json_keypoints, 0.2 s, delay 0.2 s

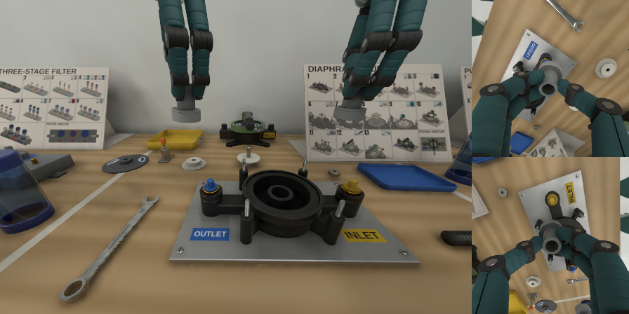R 427 -160 209, 1 0 -100, -97 26 -1, 14, tips 0 -16 145, 12 14 147, -12 15 146. L 418 64 209, 0 -1 -100, 87 49 -1, 14, tips 0 16 145, 12 -15 146, -12 -15 146. Base. Head 0 25. Camera 200 -1 211, 91 0 -42, 0 -100 0
{"right": {"points": [425.4, -160.0, 328.8, 442.9, -164.0, 209.0, 410.3, -155.4, 208.7], "thumb": [0.0, -16.5, 145.1], "index": [11.5, 14.2, 147.0], "middle": [-11.5, 14.6, 146.3]}, "left": {"points": [418.4, 64.8, 328.9, 432.6, 72.2, 208.8, 403.4, 55.7, 209.1], "thumb": [0.0, 15.6, 144.9], "index": [11.5, -15.0, 146.4], "middle": [-11.5, -14.9, 146.3]}, "base": [0.0, 0.0, 0.000], "head": [0.000, 0.438]}

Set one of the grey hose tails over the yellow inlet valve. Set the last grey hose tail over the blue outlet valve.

{"right": {"points": [425.9, -159.4, 328.6, 436.9, -161.8, 208.7, 417.3, -156.6, 208.5], "thumb": [0.0, -8.8, 142.1], "index": [11.5, 5.5, 143.4], "middle": [-11.5, 9.5, 144.4]}, "left": {"points": [418.7, 65.5, 328.8, 426.9, 69.5, 208.8, 409.5, 59.7, 208.9], "thumb": [0.0, 6.6, 141.8], "index": [11.5, -7.1, 143.5], "middle": [-11.5, -7.1, 143.5]}, "base": [-6.8, -22.2, -0.012], "head": [0.002, 0.437]}
